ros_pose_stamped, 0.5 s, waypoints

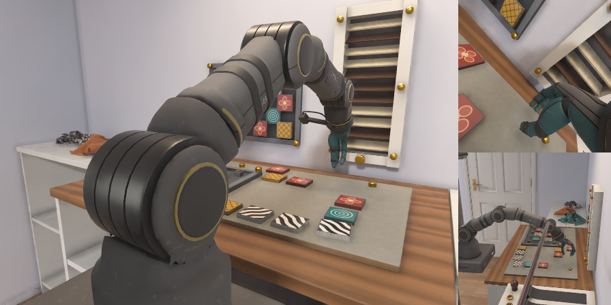R 700 -5 72, 0 0 -100, 100 0 0, 31, tips 13 17 104, 18 61 105, 3 61 105. Base. Camera -126 -198 270, 82 54 -21, 55 -84 -1
pose: {position: {x: 0.6996, y: -0.0048, z: 0.0715}, orientation: {x: -0.707, y: -0.707, z: -0.002, w: 0.000}}
gripper: {position: 0.0309}
thumb: {thumb_x: 0.0126, thumb_y: 0.0174, thumb_z: 0.1042}
index: {index_x: 0.0177, index_y: 0.0609, index_z: 0.1052}
middle: {middle_x: 0.0029, middle_y: 0.0611, middle_z: 0.1051}
base: {forward: 0.0000, left: 0.0000, turn_left: 0.000}

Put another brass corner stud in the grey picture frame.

pose: {position: {x: 0.7201, y: -0.0944, z: 0.0565}, orientation: {x: -0.708, y: -0.707, z: -0.003, w: -0.001}}
gripper: {position: 0.0311}
thumb: {thumb_x: 0.0127, thumb_y: 0.0179, thumb_z: 0.1042}
index: {index_x: 0.0176, index_y: 0.0605, index_z: 0.1051}
middle: {middle_x: 0.0029, middle_y: 0.0611, middle_z: 0.1050}
base: {forward: -0.0001, left: 0.0001, turn_left: 0.000}
